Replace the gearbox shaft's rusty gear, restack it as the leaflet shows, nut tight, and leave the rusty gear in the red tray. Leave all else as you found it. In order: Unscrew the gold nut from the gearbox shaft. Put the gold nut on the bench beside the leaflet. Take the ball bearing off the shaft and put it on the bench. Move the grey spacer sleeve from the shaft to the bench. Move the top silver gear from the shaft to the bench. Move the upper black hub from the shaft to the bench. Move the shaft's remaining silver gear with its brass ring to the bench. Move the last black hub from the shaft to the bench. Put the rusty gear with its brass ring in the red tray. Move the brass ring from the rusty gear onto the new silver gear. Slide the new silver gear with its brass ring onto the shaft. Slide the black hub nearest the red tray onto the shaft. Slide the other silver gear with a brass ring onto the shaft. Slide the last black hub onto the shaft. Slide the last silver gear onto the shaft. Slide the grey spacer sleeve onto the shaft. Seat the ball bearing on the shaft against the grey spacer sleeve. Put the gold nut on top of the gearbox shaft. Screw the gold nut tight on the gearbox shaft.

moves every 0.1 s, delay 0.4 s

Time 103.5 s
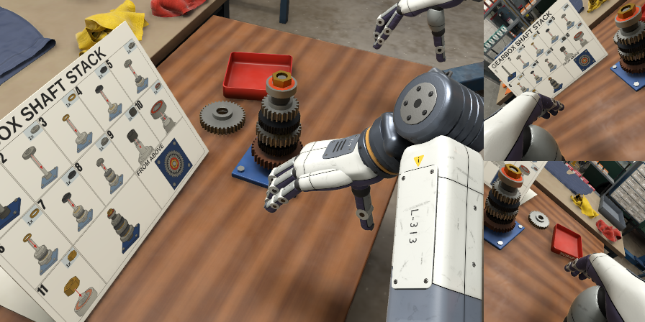C543 R578632461500600500410500544096t515488623i521606624m504606625r487607622l472604602e672621469 L525629361500600500590500456096t515512623i521394624m504394625r487393622l472396602e537615274

hold
B500499505
B500495519
B500490538
B500485554
B499482563
B498482563
B498484558
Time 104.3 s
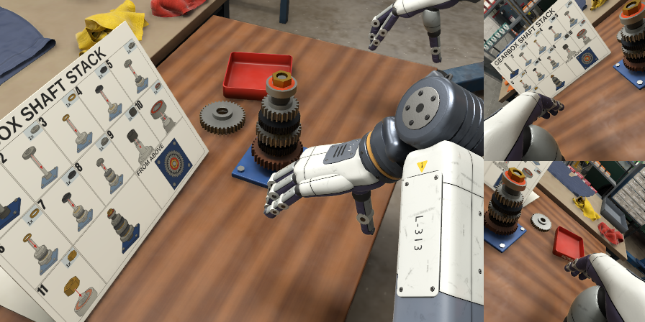C543 R572632459500600500408500539096t515488623i521606624m504606625r487607622l472604602e666621471 L524629355500600500592500461096t515512623i521394624m504394625r487393622l472396602e541615270

B498488547
B498492530
hold
hold
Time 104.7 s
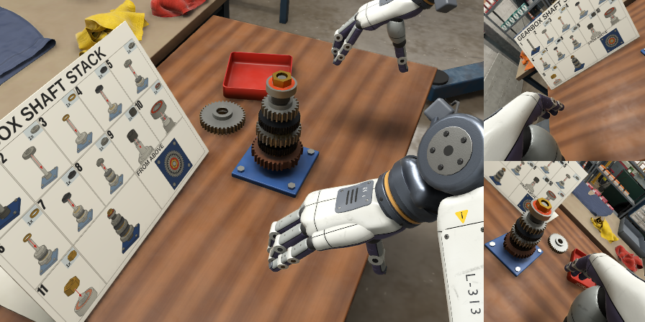C543 R554632447500600500402500522096t515488623i521606624m504606625r487607622l472604602e643621477 L525629337500600500598500478096t515512623i521394624m504394625r487393622l472396602e557615256

hold
hold
hold
hold
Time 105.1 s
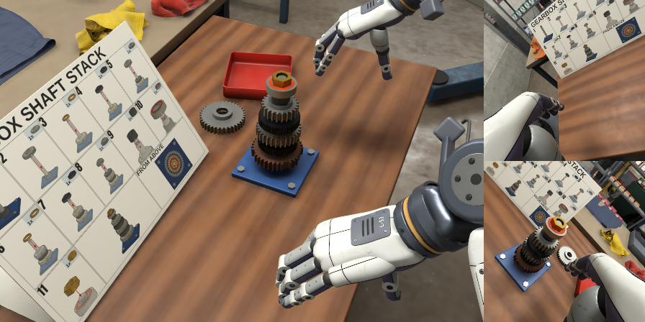C543 R549632443500600500401500517096t515488623i521606624m504606625r487607622l472604602e637621477 L526629332500600500599500483096t515512623i521394624m504394625r487393622l472396602e562615252

hold
Rm500497500
Ri498500500m500480498r500487501l500497502
Ri496500500m500453483r500460494l502476507
Ri495500500m502445459r502439468l506444494
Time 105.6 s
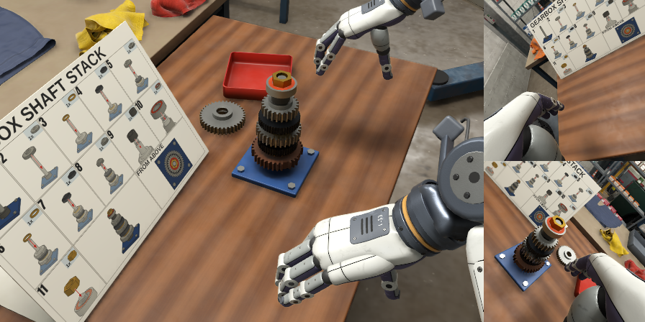C543 R549632443500600500401500517096t515488623i521606624m504606625r487607622l472604602e637621477 L526629332500600500599500483096t515512623i521394624m504394625r487393622l472396602e562615252

Rm503462454r503450451l507440465
Ri498500500m502485468r502476457l504463454
Rr501495479l501492468
Rl500501486
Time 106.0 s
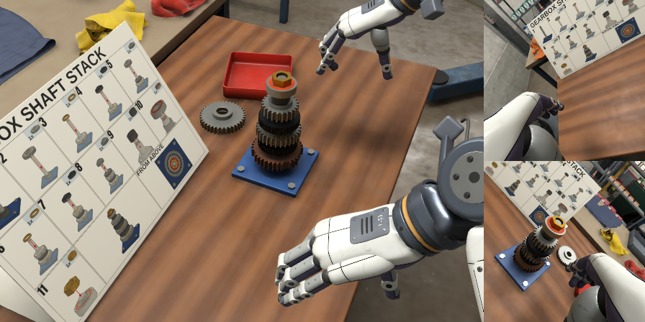C543 R549632443500600500401500517079t515488623i517606624m504558607r487563613l474575609e637621477 L526629332500600500599500483096t515512623i521394624m504394625r487393622l472396602e562615252

Rt500502501i500498501m500500499r500501495l501501494
R494497497500504500500t500512501i500489501r500501495
R485492494500510500500i500488501
R476487490500516500500t500513501i500487500
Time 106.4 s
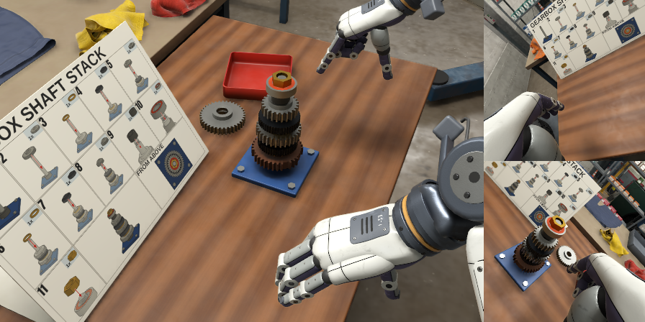C543 R549632443500600500401500517072t515488623i515605624m506543575r490539571l478539563e637621477 L526629332500600500599500483096t515512623i521394624m504394625r487393622l472396602e562615252

R471484488500518500500i500488500
R470484486500519500500t500506499i500487500e453492480
R470484486500520500500t500509499i500487500e458482482
R471484487501520500500t500510500i500495500e462473483
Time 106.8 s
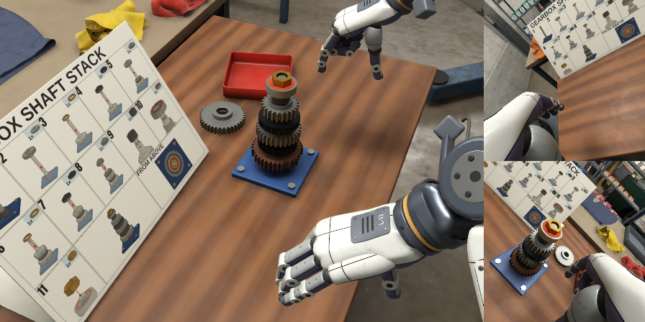C543 R544629441500600500404500528052t515501626i516592625m506543574r490540566l479539559e629622474 L526629332500600500599500483096t515512623i521394624m504394625r487393622l472396602e562615252

R470485488501520500500t500510500i500496500e465471482
R470486487500520500500t500504500i500493499e467470480
R469487487500519500500t500498500i500499500e470468479
R472491488500518500500t500503500i499500500e473470479
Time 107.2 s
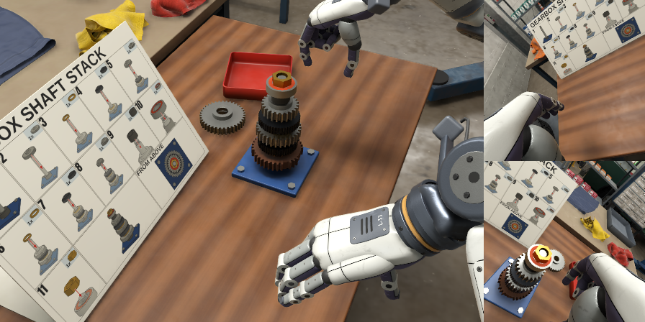C543 R531622436500600500417500555033t515512625i516577625m506543574r490540566l479539559e611616467 L526629332500600500599500483096t515512623i521394624m504394625r487393622l472396602e562615252

R477497490500515500500t501515498i501488498m500500498r500500498l500500499e480478482
R485500494500510501500t500501500i500501500m500500499r500500499e486487487
R493500497500505501500t500499500m500500501r500500501l500500501
Rm500500501r500500501l500500501
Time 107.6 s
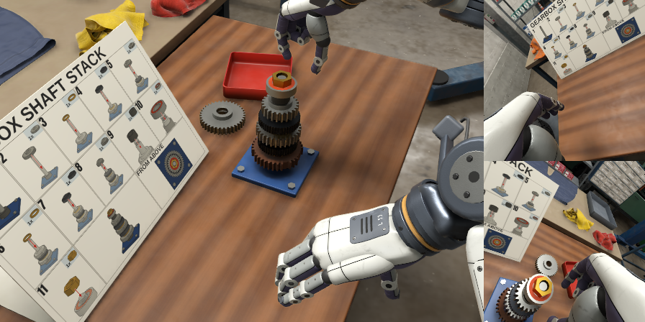C543 R519618431501600500434501575028t515516625i515574625m506543574r490540566l479539559e599603459 L526630331500600500599500483096t515512623i521394624m504394625r487393622l472396602e562615252

hold
hold
R499506501500499500500e502498503
R498511501501498500500e504495504 Le500500500
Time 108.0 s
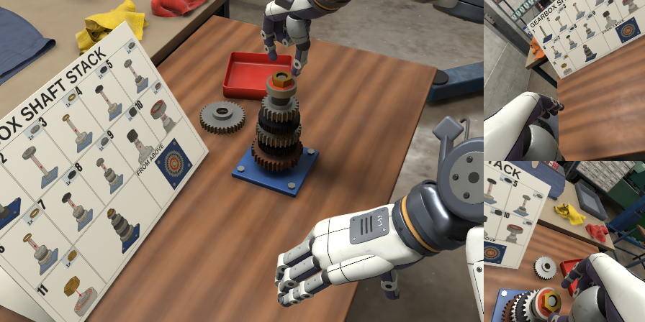C543 R517618430500600500439500579026t515518624i515575625m506543574r490540566l479539559e595600455 L526629332500600500599500483096t515512623i521394624m504394625r487393622l472396602e562615252

R498513502e505495505
R499512501e504497504
R499510500e503498503
R500509499e502497502
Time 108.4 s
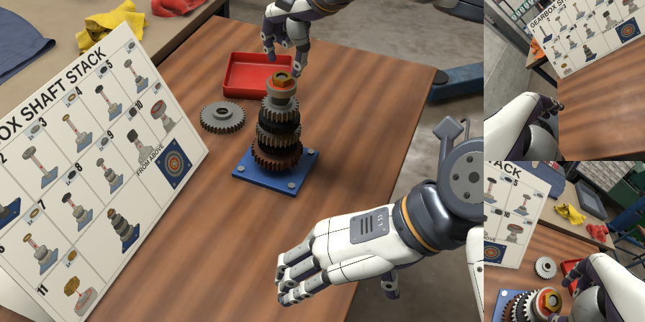C543 R516621430500600501438500578026t515518624i515575625m506543574r490540566l479539560e596599456 L526629332500600500599500483096t515512623i521394624m504394625r487393622l472396602e562615252

R501506500
hold
hold
Rt500506500i500495500
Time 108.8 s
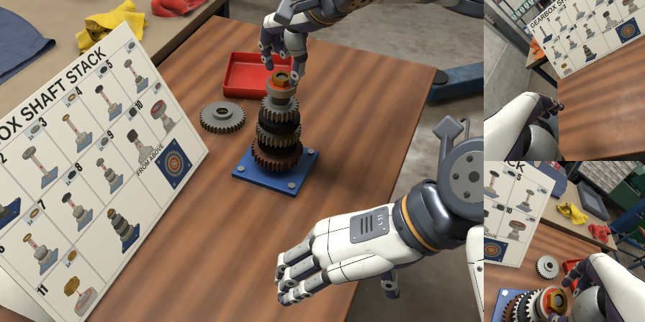C543 R516624430500600501437499578026t515518624i515575625m506543574r490540566l479539560e597598457 L526629332500600500599500483096t515512623i521394624m504394625r487393622l472396602e562615252

Rt500512500i500489500
Ri500489500
Rt500506499i500494499r500500499
Rt501514496i502488496m500500497r500500497l500500498
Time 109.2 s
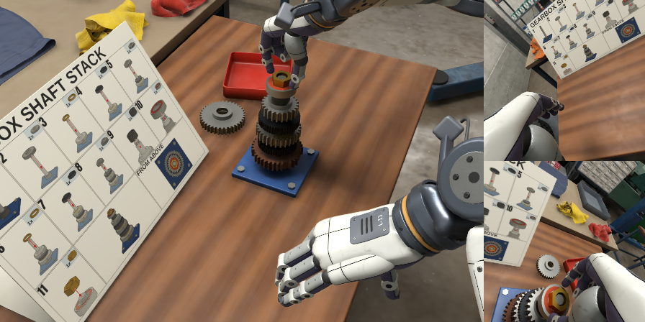C543 R516625430500600501437499578022t515521624i515573625m506543574r490540566l479539560e598598458 L526629332500600500599500483096t515512623i521394624m504394625r487393622l472396602e562615252

Rt502524492i503478492l501500497
Rt502526490i503477491m500500497r500500497
Rt502528490i504475491m500500497r500500497l501501497
Rm500500497r500500497
Rm500500497r500500497l500500498
Rm500500497r500500497l500500498
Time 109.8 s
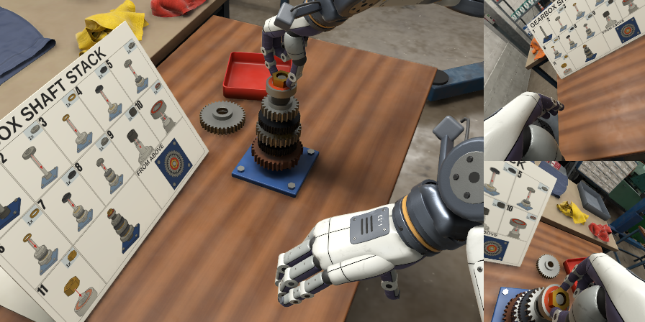C543 R516625430500600500437500578013t515527624i515566625m506543571r490540564l479539557e598598458 L526629332500600500599500483096t515512623i521394624m504394625r487393622l472396602e562615252

hold
R499500500500496500500m500500497r500501498l500501498
R499500500500490500500
R500500500500484500500
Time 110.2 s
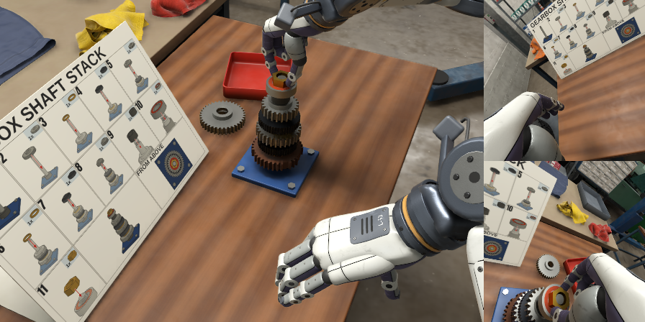C543 R516625430500600501438499578013t515527624i515566625m507543567r490540560l479540554e598598458 L526629332500600500599500483096t515512623i521394624m504394625r487393622l472396602e562615252

R500500500499481500500m500501498r500501499l500501499
R499500500499481500500
R499500500500481500500
R499500499500481500500t498528490m500501499r499501499
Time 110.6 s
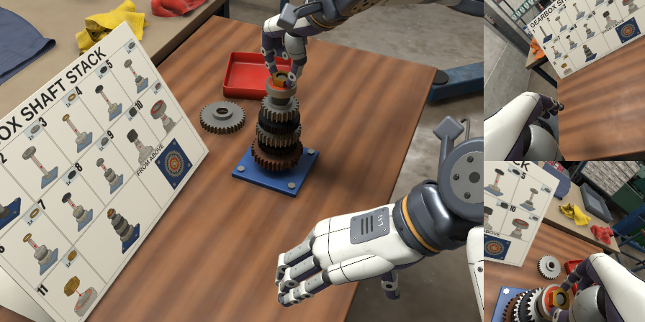C543 R516625430500600501432499573013t517527624i515566625m507543565r490540558l479541552e600598459 L526629332500600500599500483096t515512623i521394624m504394625r487393622l472396602e562615252

R499500499500481500500
R499500500500481500500
R499500500500481500500
R500500500500481500500
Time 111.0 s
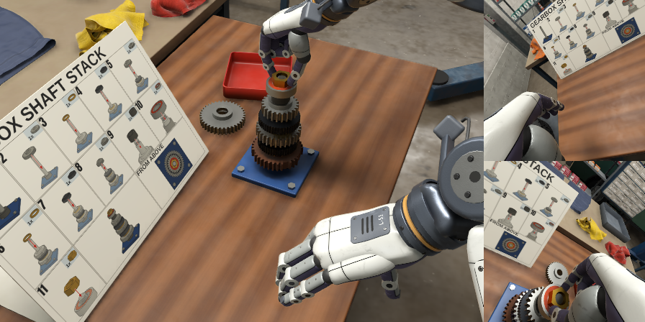C543 R516625430500600501415500553013t518527624i515566625m507544563r490541557l478541551e604599463 L526629332500600500599500483096t515512623i521394624m504394625r487393622l472396602e562615252

R500500500499482500500
R500500501499486500500t502514496i502486496
Rt501500500i500499500
Rt500498500i500502500
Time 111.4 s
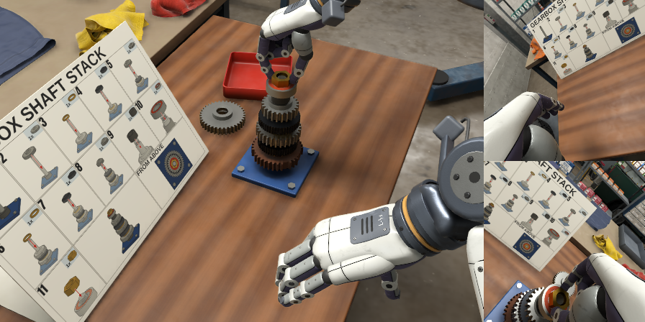C543 R516625430500600501404500527013t514527624i515566625m507545562r490542556l478542551e607600466 L526629332500600500599500483096t515512623i521394624m504394625r487393622l472396602e562615252

R500500500t500496500i500504500
Rt500494500i500506500m500499503r500499502l500499501
Rt500494500i500506500m500499506l500499504
Rt501497500i500503500m500500507r500499506l500499503
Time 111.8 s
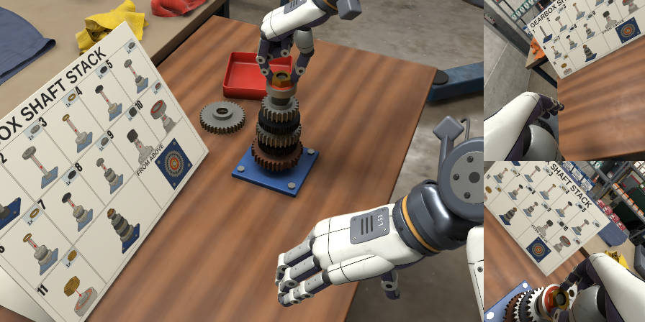C543 R516625430500600500401500514016t515526624i515567625m507545562r490542556l478542551e609601467 L526629332500600500599500483096t515512623i521394624m504394625r487393622l472396602e562615252

Rm500500506r500499504l501498504
Rm500500505l501498503
Rt500501500m500499504r500500502l501499503
Rr500500502
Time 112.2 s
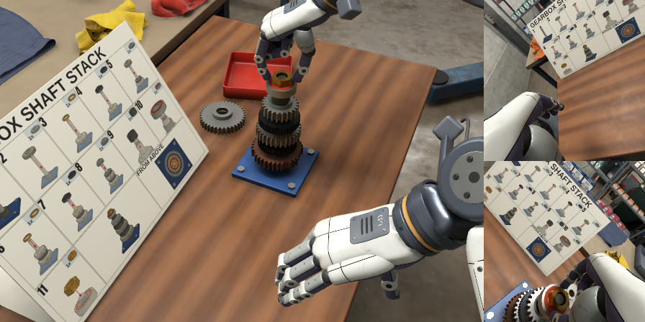C543 R516625430500600500401500515024t514520624i515574625m507544567r490541558l478540554e609601467 L526629332500600500599500483096t515512623i521394624m504394625r487393622l472396602e562615252

Rr500500502l501500502
Rm500500501r500500502
Rt500493500i500507500r500500502l500500501
R503500500t500491500i500509500
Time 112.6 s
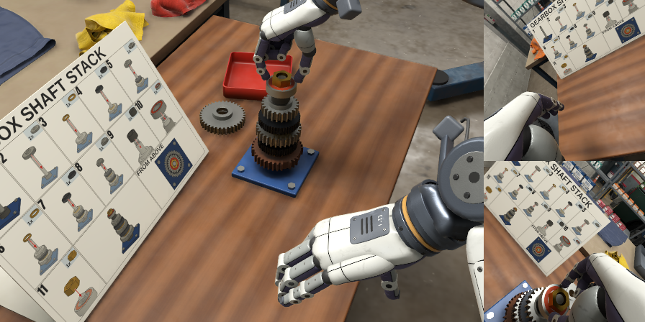C543 R516625430500600500401500515024t515520624i515574625m507544573r490540563l479539558e609601467 L526629332500600500599500483096t515512623i521394624m504394625r487393622l472396602e562615252

R507500499i500507500
R509500499
R509500499
R508500499
R508500498
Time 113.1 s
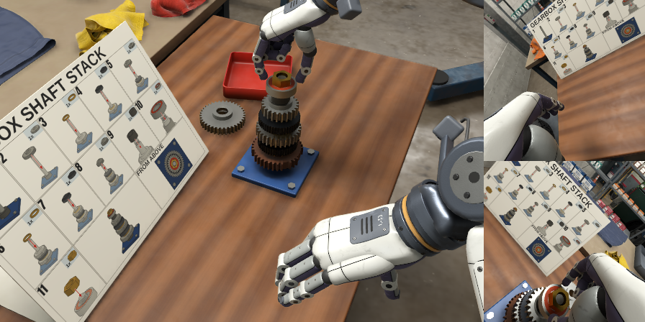C543 R517625430500600500401500515035t515513624i515582625m507544574r490540566l478539559e610601468 L526629332500600500599500483096t515512623i521394624m504394625r487393622l472396602e562615252

R507500492
R506500487
R508500485i500494500
R511501489i500492500
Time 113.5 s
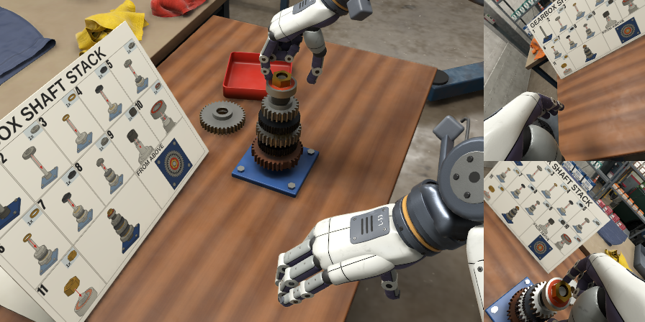C543 R520625430500600500401500515037t515512624i515584625m507544574r490540566l478539559e612601469 L526629332500600500599500483096t515512623i521394624m504394625r487393622l472396602e562615252

R514501496i500491500
R514500503i500491500
R513500511i500492500
R510500517i499494500
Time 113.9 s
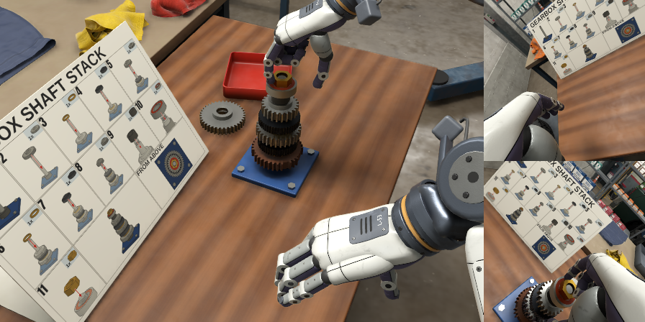C543 R522625425500600500401500515039t515511624i515588625m507544574r490540566l478539559e612601469 L526630331500600500599500483096t515512623i521394624m504394625r487393622l472396602e562615252

R504501521i498499500
R498501520i497504501
R492501517i498506501
R489501511i498509501
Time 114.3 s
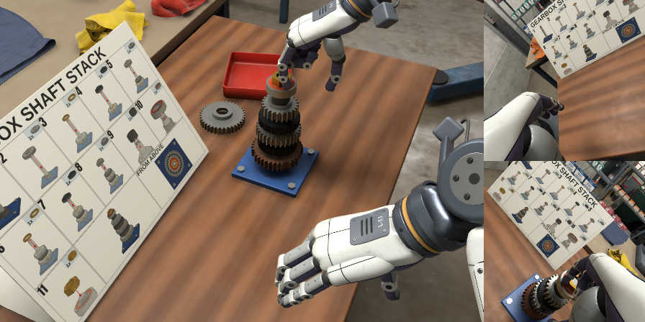C543 R527625426500600500401500514034t515511624i517576625m507544574r490540566l478539559e616601472 L526629331500600500599500483096t515512623i521394624m504394625r487393622l472396602e562615252

R486502504i499509500
R485501497i500509500
R487501490i500507500
R490500485i501505500
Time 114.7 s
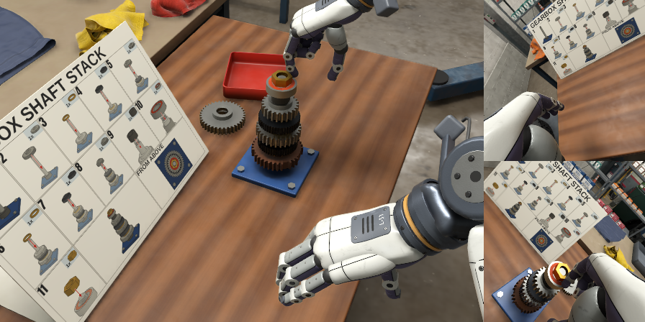C543 R527624433500600500401500515033t515511624i515575626m507544574r490540566l478539559e618601472 L526629332500600500599500483096t515512623i521394624m504394625r487393622l472396602e562615252

R496500481
R501500481i503498500
R506500484i503496500
R510500489i502493500
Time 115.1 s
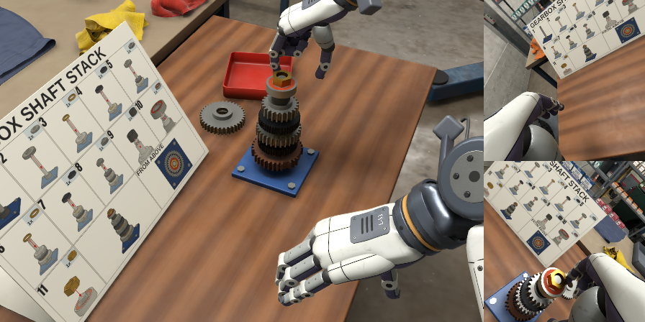C543 R522625432500600500401500515038t515511624i513586626m507544574r490540566l478539559e613601470 L526629332500600500599500483096t515512623i521394624m504394625r487393622l472396602e562615252

R513499497i501493500
R514499503i500493500
R513500510i499493500
R510500516
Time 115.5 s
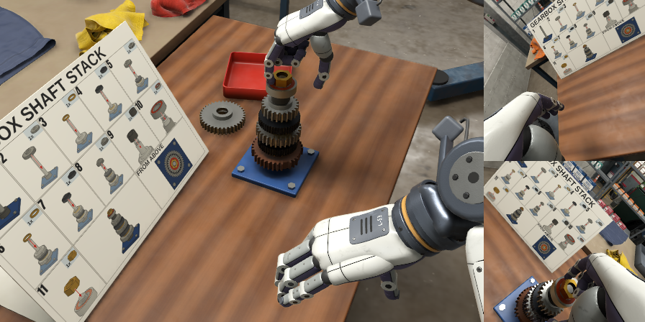C543 R523625425500600500401500515039t515511624i516588625m507544574r490540566l478539559e612601469 L526629332500600500599500483096t515512623i521394624m504394625r487393622l472396602e562615252

R504500522i498497500
R498501523i498502500
R492502518i497506500
R488502511i497509500
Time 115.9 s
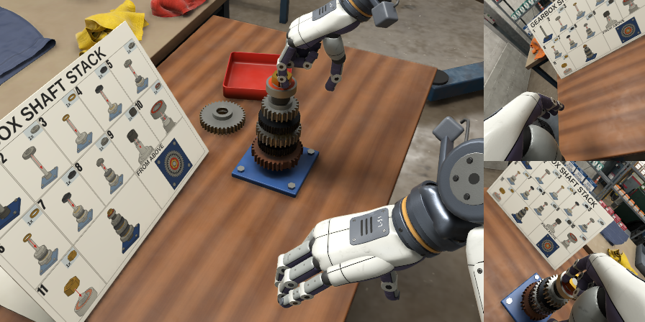C543 R527625425500600500401500514035t515511624i518579625m507544574r490540566l478539559e616601471 L526629331500600500599500483096t515512623i521394624m504394625r487393622l472396602e562615252

R486501504i498510500
R485501497i499509500
R487501490i500507500
R490500486i501505500
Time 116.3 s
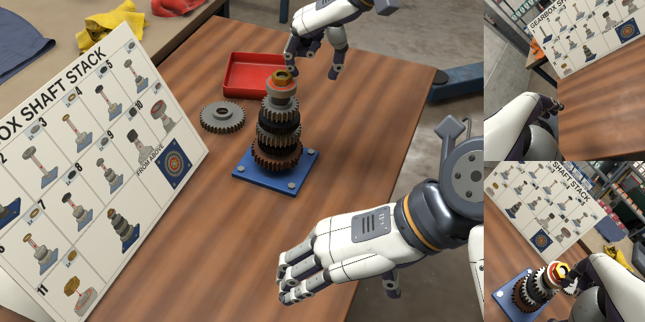C543 R527624433500600500401500515033t515511624i515575625m507544574r490540566l478539559e618601472 L526629332500600500599500483096t515512623i521394624m504394625r487393622l472396602e562615252

R494500488
Ri503498500
Ri502496501
Ri502495501
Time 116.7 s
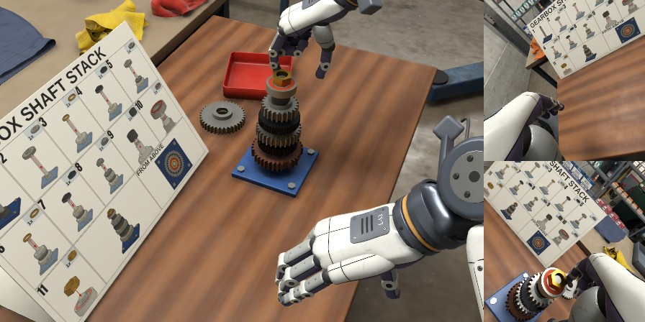C543 R522625431500600500401500515039t515511624i512587625m507544574r490540566l478539559e613601470 L526629332500600500599500483096t515512623i521394624m504394625r487393622l472396602e562615252

Ri502494501
R501500496i501493500
R502500490i501493500
R506500486i501492500
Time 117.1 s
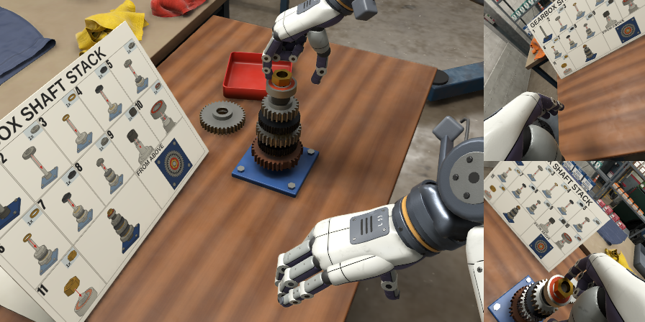C543 R521625429500600500401500515039t515511624i515588625m507544574r490540566l478539559e612601469 L526629332500600500599500483096t515512623i521394624m504394625r487393622l472396602e562615252

R510500486i501491500
R513500492i500490500
R514500500i499491500
R513500508
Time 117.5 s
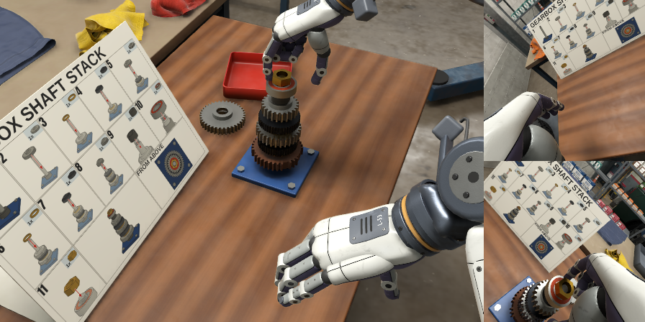C543 R521625427500600500401500515039t515511624i515587625m507544574r490540566l478539559e611601469 L526629332500600500599500483096t515512623i521394624m504394625r487393622l472396602e562615252

R511500514
R507501518i498501500
R501501520i498504500
R495502519i498507500
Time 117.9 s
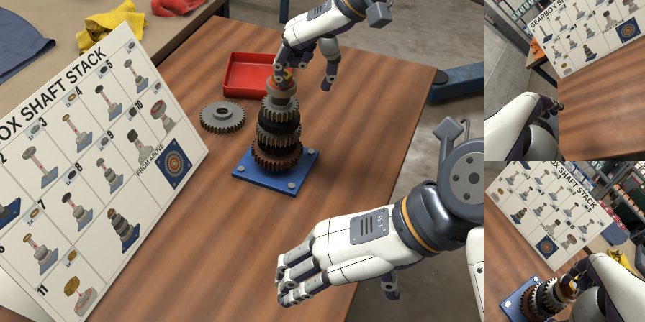C543 R526624424500600500401500514035t515511624i517578626m507544574r490540566l478539559e614601470 L526629331500600500599500483096t515512623i521394624m504394625r487393622l472396602e562615252

R490502515i498510500
R487502508i498511500
R485501500i499511500
R486500493i500508500
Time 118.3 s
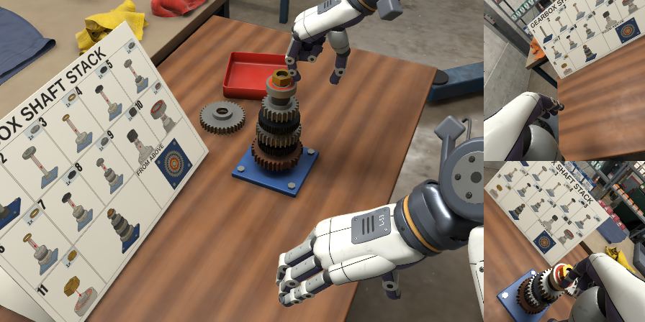C543 R528624431500600500401500515032t515511624i515573625m507544574r490540566l478539559e618601473 L526629332500600500599500483096t515512623i521394624m504394625r487393622l472396602e562615252

R489500487i501506500
R493500483
R498500482i502500500
R504500483i502497500
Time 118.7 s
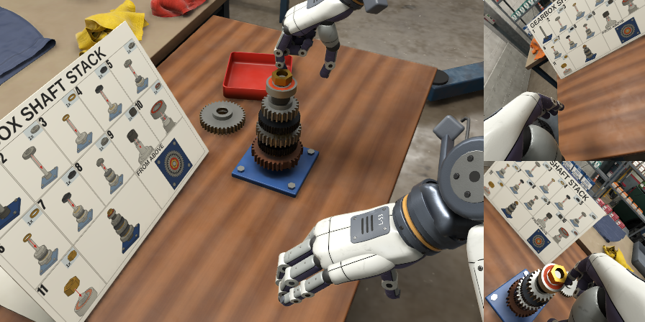C543 R524625433500600500401500515037t515511624i513583625m507544574r490540566l478539559e615601471 L526629332500600500599500483096t515512623i521394624m504394625r487393622l472396602e562615252

R509500487i502495500
R512500493i502493500
R514500500i501492500
R513500507i500492501
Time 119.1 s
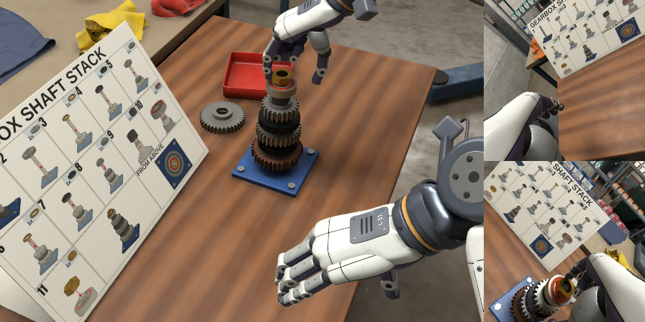C543 R522625426500600500401500515040t515511624i514589625m507544574r490540566l478539559e611601469 L526629332500600500599500483096t515512623i521394624m504394625r487393622l472396602e562615252

R511500513i499493501
R507500519
R502501523i498499500
R495502522i497505500
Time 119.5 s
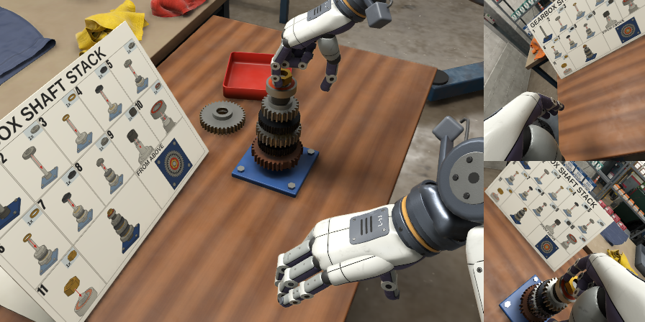C543 R526625424500600500401500514038t515511624i517585625m507544574r490540566l478539559e614601470 L526629331500600500599500483096t515512623i521394624m504394625r487393622l472396602e562615252

R489502517i497509500
R486502508i497511500
R485501500i498512500
R486500493i499509499
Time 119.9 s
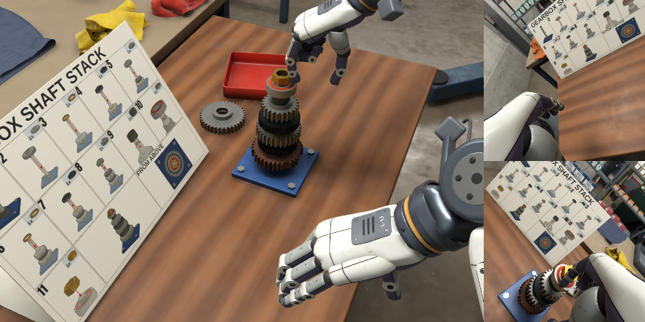C543 R529624430500600500401500514031t515511624i517572625m507544574r490540566l478539559e618601473 L527629332500600500599500483096t515512623i521394624m504394625r487393622l472396602e562615252

R488500488i500505500
R493500484i501500500
R498500482i502497500
R504500483i502494500
